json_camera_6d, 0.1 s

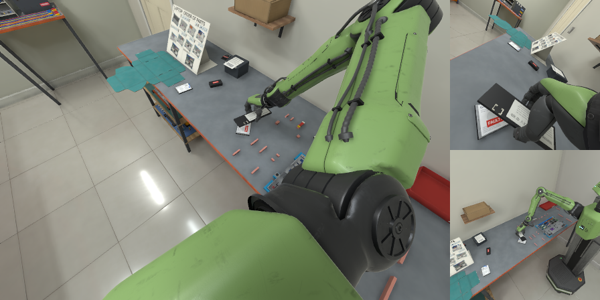R 135 -170 750, 4 48 88, -49 -75 44, 50, tips 15 13 124, 24 78 125, 5 78 125, -10 43 56. Base. Camera 629, 0 -52 -86
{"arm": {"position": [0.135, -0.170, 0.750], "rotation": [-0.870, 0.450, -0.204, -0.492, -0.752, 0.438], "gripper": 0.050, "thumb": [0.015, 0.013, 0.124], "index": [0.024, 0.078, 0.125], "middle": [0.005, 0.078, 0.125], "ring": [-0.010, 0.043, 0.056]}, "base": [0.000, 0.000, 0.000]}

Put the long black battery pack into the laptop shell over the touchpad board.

{"arm": {"position": [0.134, -0.170, 0.750], "rotation": [-0.869, 0.451, -0.203, -0.492, -0.753, 0.437], "gripper": 0.035, "thumb": [0.016, 0.027, 0.122], "index": [0.024, 0.072, 0.125], "middle": [0.006, 0.071, 0.124], "ring": [-0.010, 0.043, 0.056]}, "base": [-0.061, 0.001, -0.043]}
